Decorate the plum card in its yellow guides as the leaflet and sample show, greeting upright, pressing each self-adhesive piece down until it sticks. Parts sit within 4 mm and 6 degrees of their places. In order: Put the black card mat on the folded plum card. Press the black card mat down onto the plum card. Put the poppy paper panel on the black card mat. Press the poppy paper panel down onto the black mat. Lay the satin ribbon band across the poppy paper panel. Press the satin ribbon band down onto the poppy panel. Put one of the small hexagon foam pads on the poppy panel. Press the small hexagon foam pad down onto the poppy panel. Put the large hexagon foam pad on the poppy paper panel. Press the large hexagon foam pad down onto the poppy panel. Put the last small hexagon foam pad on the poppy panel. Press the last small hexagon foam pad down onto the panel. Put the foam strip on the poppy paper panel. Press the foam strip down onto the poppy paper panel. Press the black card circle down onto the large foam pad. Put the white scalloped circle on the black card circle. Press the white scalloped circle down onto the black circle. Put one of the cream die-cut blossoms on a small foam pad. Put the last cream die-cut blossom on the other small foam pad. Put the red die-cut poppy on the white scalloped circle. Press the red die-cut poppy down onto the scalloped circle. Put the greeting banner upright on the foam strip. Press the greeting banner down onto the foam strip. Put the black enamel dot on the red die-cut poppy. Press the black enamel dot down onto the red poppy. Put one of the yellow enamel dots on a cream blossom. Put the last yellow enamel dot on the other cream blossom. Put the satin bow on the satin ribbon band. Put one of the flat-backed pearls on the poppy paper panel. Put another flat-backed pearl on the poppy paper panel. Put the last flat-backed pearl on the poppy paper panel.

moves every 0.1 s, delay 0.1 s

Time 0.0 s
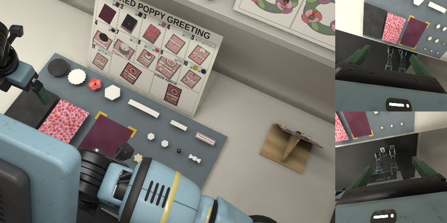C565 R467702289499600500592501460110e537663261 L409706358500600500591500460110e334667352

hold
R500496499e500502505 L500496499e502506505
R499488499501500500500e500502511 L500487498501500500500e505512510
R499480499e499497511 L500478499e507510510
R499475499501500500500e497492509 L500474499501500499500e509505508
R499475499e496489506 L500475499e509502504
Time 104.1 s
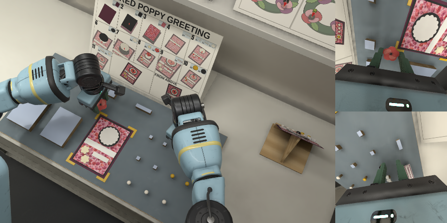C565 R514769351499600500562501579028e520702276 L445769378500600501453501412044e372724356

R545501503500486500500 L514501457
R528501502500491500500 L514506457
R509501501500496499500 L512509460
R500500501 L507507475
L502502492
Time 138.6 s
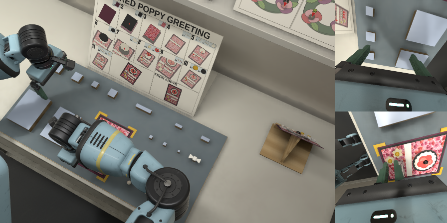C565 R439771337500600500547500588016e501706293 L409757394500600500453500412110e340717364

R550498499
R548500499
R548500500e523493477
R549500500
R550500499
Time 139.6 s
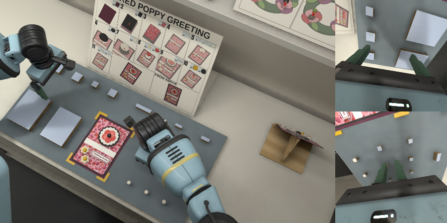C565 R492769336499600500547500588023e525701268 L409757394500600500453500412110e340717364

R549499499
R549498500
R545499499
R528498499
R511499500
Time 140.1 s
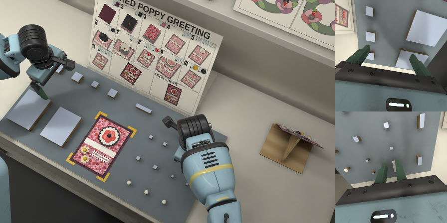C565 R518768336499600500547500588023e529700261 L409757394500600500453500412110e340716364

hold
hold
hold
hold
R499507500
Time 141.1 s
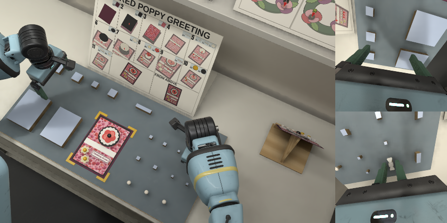C565 R521772336499600500547500588023e529702261 L409757394500600500453500412110e340716364

R500499500500500500486
hold
R500500500
hold
hold
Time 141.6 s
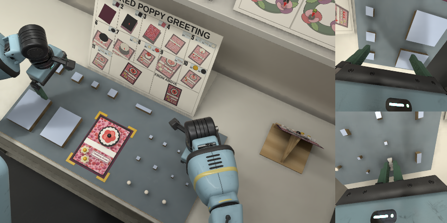C565 R521772336499600500547500588012e529702261 L409757394500600500453500412110e340716364

hold
R500499500
R500493500
R497487501
R480489504e498493506
R462496507e494496513
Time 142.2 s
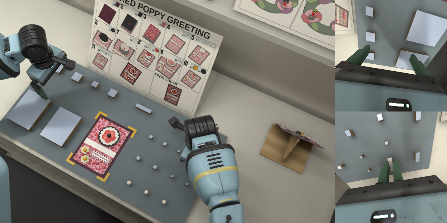C565 R519769336499600500548500588011e529701261 L409757394500600500453500412110e340716364

R453499508e491500518
R452500508e490502519
R453500508e488502521
R453500508
R453500509
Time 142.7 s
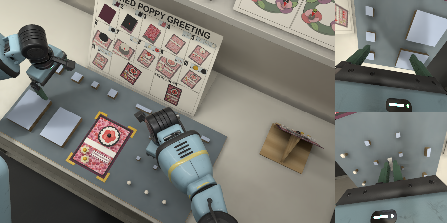C565 R494768340500600500547500588011e524700270 L409757394500600500453500412110e340717364

R452501509
R452500509
R453500508e479500525
R453500508
R453499509
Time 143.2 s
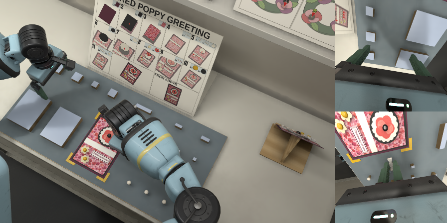C565 R469768345500600500547500588011e514702283 L409757394500600500453500412110e340717364

R453500509
R453502509
R452507508
R456511508e467506520
R473508505
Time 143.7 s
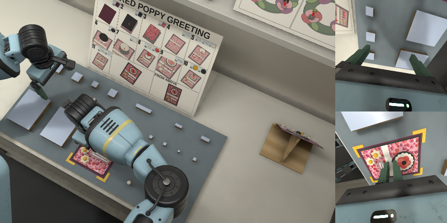C565 R443770349499600499547501588011e498705295 L409757394500600500453500412110e340717364

R490502502
hold
hold
R501506500
R500511500
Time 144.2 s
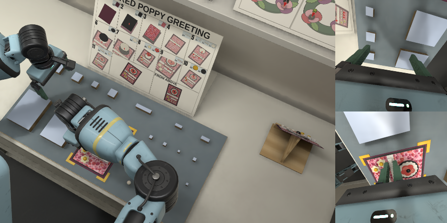C565 R439772350499600500547501588011e493705298 L409757394500600500453500412110e340717364

R500512500
R500508500
hold
R501504500
hold
hold
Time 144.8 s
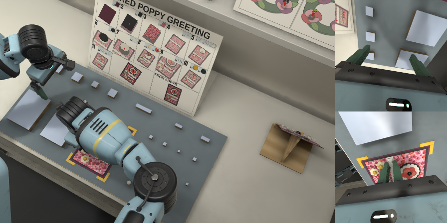C565 R439775350499600500547501588011e492707298 L409757394500600500453500412110e340717364

R501502500
R501501500500500500506
hold
R500500500
hold
hold
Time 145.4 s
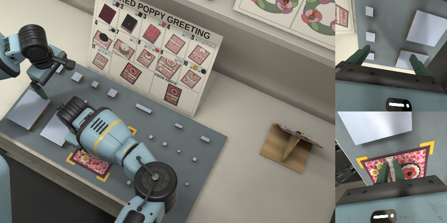C565 R439775350499600500547501588018e493708298 L409757394500600500453500412110e340717364

hold
R500499500
R500492499
R502486497
R512486488
R524489476500500500503
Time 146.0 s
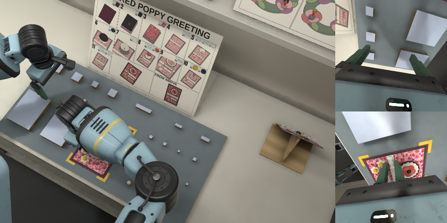C565 R439772350499600500547500588018e494706298 L409757394500600500453500412110e340717364

R531493470e535492477
R530498469
R529500469
R529501469
R530500470
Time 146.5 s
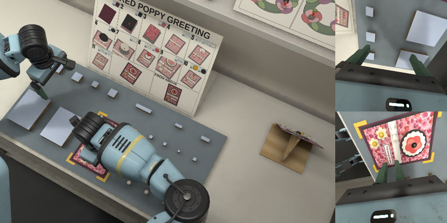C565 R454769335499600501547500588021e511703285 L409757394500600500453500412110e340716364

R530500469499500500500
R529500469
R527500471e522494468
R517500482
R506499494
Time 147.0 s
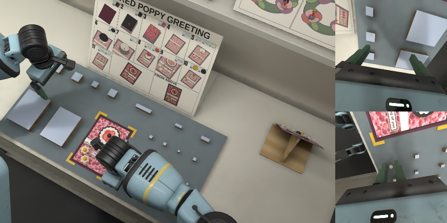C565 R469769319500600500547500588021e525702268 L409757394500600500453500412110e340716364

hold
hold
hold
hold
R500507501
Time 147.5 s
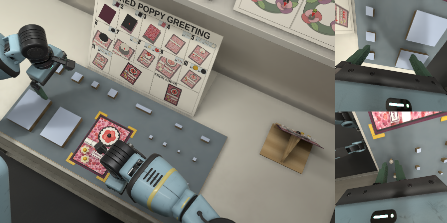C565 R471769317500600500547500588021e526701266 L409757394500600500453500412110e340716364

R500512501
R500511500
R500506499
hold
R500501500
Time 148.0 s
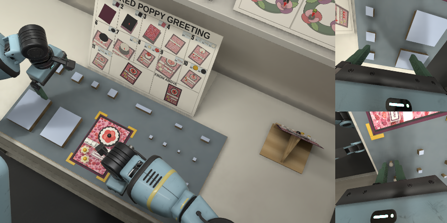C565 R471773317500600500547500588021e526703266 L409757394500600500453500412110e340716364

R500500500500500500488
R500500500
hold
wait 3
R500499500
R500493500
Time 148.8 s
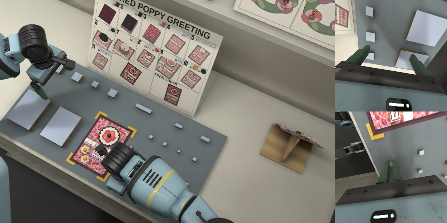C565 R471773317500600500547500588010e526703266 L409757394500600500453500412110e340716364

R497487502
R482489511
R464496520
R455500524e470503541
R454501525e467502540
